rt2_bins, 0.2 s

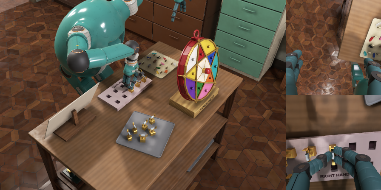R 372 -196 62, -1 -3 -100, -18 -98 3, 0, tips 0 -10 145, 12 7 146, -12 8 146. L 362 379 211, 1 0 -100, 0 -100 0, 126, tips 0 75 145, 12 -74 147, -12 -74 147. Base. Camera 994 -1187 1090, -35 64 -68, 87 50 2

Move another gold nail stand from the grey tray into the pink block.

0 128 128 128 128 128 128 251 128 123 130 128 132 129 128 133 130 128 128 128 128 128 128 0 128 128 128 128 128 128 128 128 128 128 128 128
